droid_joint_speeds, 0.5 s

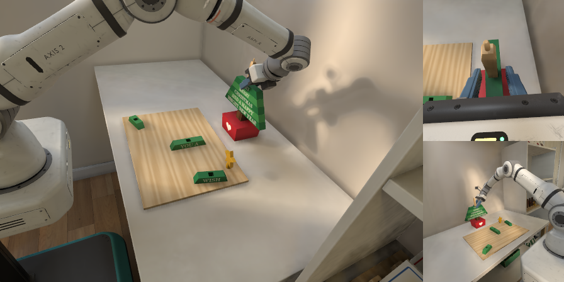R joints 8 52 63 46 79 67, 743 58 195, 0 71 -70, 100 0 0, 41. Torso joints 481. Base. Camera 276 -553 529, 39 69 -61, 90 -43 9

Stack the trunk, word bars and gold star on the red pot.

[0.13, -0.13, 0.01, -0.09, 0.21, -0.04, 0.62, 0.000, 0.000, 0.000, 0.000]
